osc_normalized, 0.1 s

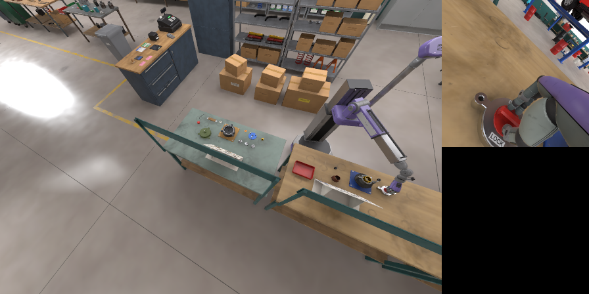R 807 297 47, -1 0 -100, 98 -20 0, 24, tips 15 27 122, 24 66 123, 6 67 123, -9 31 78, -18 32 70. Base. Camera 1362 -1116 1626, -45 -16 -88, -17 98 -9

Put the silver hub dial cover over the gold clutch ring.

[0.000, 0.000, 0.000, 0.000, 0.000, 0.000, 0.71, 0.000, 0.009, 0.000, 0.000, -0.008, -0.001, 0.000, -0.012, 0.002, 0.000, 0.000, 0.000, 0.000, 0.000, 0.000, 0.000, 0.000, 0.000]
